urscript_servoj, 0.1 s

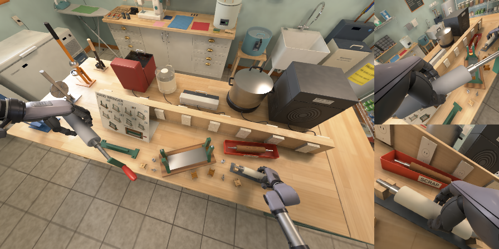R joints -27 32 98 13 -34 40, 341 -460 52, 6 13 -99, 93 -37 0, 38, tips 15 20 124, 23 73 125, 5 73 125, -13 73 122, -33 72 109. L joints 26 74 119 100 -84 -2, 441 380 508, -9 -11 -99, -76 64 0, 38, tips 15 -20 125, 23 -73 126, 5 -73 126, -13 -73 122, -33 -71 109. Torso joints 796. Base. Head 0 60. Camera 226 0 902, 50 0 -87, 0 -100 0
servoj([-0.4695, 0.5671, 1.7108, 0.2295, -0.5990, 0.7052]) # right
rq_move(153) # right
set_thumb([0.015, 0.020, 0.124]) # right
set_index([0.023, 0.073, 0.125]) # right
set_middle([0.005, 0.073, 0.125]) # right
set_ring([-0.013, 0.073, 0.122]) # right
set_little([-0.033, 0.072, 0.109]) # right
servoj([0.4509, 1.2830, 2.0847, 1.7508, -1.4647, -0.0323]) # left
rq_move(154) # left
set_thumb([0.015, -0.020, 0.125]) # left
set_index([0.023, -0.073, 0.126]) # left
set_middle([0.005, -0.073, 0.126]) # left
set_ring([-0.013, -0.073, 0.122]) # left
set_little([-0.033, -0.071, 0.109]) # left
set_torso([0.796])
set_base([0.000, 0.000, 0.0000])
set_head([-0.0002, 1.0482])

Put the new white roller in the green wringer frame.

servoj([-0.4779, 0.5789, 1.7268, 0.2263, -0.6068, 0.7231]) # right
rq_move(193) # right
set_thumb([0.017, 0.049, 0.116]) # right
set_index([0.022, 0.057, 0.122]) # right
set_middle([0.005, 0.063, 0.123]) # right
set_ring([-0.013, 0.070, 0.121]) # right
set_little([-0.033, 0.069, 0.110]) # right
servoj([0.4595, 1.2789, 2.0828, 1.7512, -1.4732, -0.0300]) # left
rq_move(193) # left
set_thumb([0.017, -0.042, 0.120]) # left
set_index([0.024, -0.061, 0.123]) # left
set_middle([0.005, -0.065, 0.124]) # left
set_ring([-0.014, -0.070, 0.121]) # left
set_little([-0.036, -0.069, 0.109]) # left
